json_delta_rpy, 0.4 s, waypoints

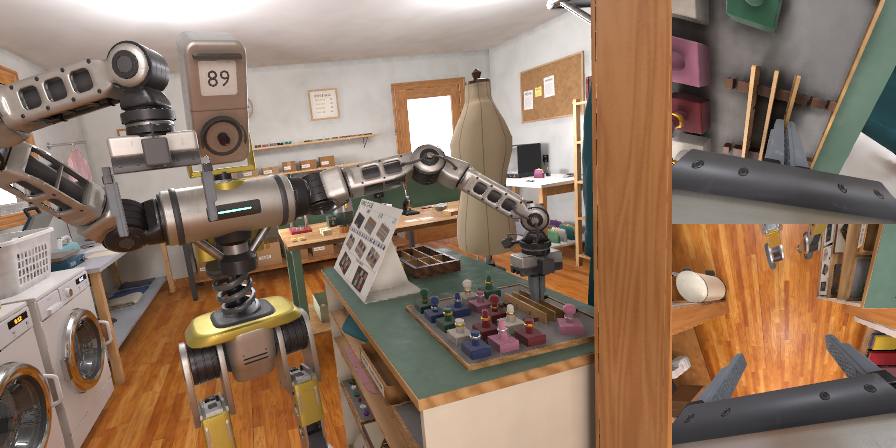R 378 -141 385, 0 0 -100, 0 100 0, 110. L 342 662 31, 0 0 -100, 25 97 0, 3. Base. Camera 991 -157 447, -90 41 -17, 43 90 -12

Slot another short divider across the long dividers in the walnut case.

{"left": {"position": {"x": -13.6, "y": 1.2, "z": 67.1}, "rotation": {"roll": 0.1, "pitch": -0.1, "yaw": -0.8}, "grip": 0.00}}
